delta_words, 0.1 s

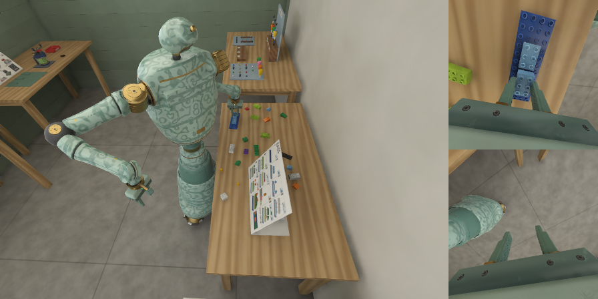R -391 864 480, 0 100 -1, -35 -1 -94, 50. L 52 1041 1300, 1 100 0, -98 1 17, 31. Base. Camera 1087, -2 74 67, 100 3 0

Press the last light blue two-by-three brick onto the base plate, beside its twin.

R right 0 L down 9 near 2 tipaway 0 close 31 B500500500
